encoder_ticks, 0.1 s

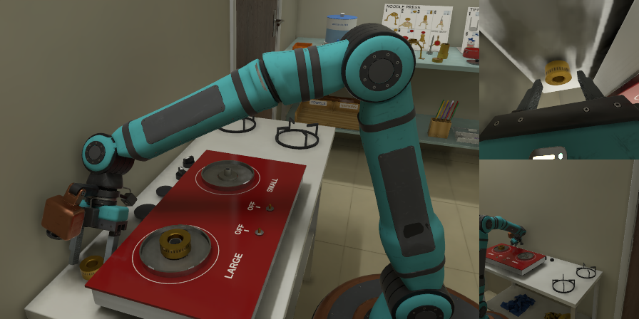R joints -6 14 102 37 61 -96, 777 190 30, 6 54 -84, -99 11 0, 68. Camera 381 733 593, 14 -87 -47, -99 -16 0
1984,2211,3209,2472,2747,959,68

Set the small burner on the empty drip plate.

1984,2214,3214,2474,2741,954,68
